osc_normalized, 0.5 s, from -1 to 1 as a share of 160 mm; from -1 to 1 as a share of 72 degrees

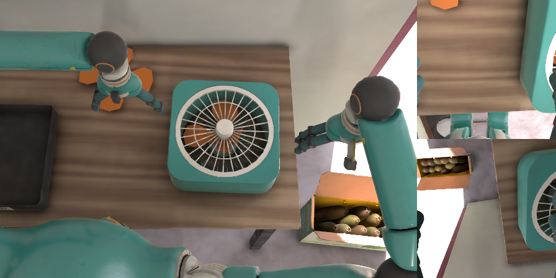R 364 -463 268, 0 0 -100, 0 100 0, 126, tips 0 -75 146, 12 74 147, -12 74 147. L 439 -10 194, 0 0 -100, 0 -100 0, 126, tips 0 75 145, 12 -74 147, -12 -74 147. Base. Camera 26 -239 1156, 35 4 -94, 11 -99 0

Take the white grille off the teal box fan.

[0.000, 0.000, 0.000, 0.000, 0.000, 0.000, -1.00, 0.000, 0.000, 0.000, 0.000, 0.000, 0.000, 0.000, 0.000, 0.000, 0.000, 0.000, 0.000, 0.000, 0.000, 0.000, -1.00, 0.000, 0.000, 0.000, 0.000, 0.000, 0.000, 0.000, 0.000, 0.000, 0.024, -0.250, 0.000]
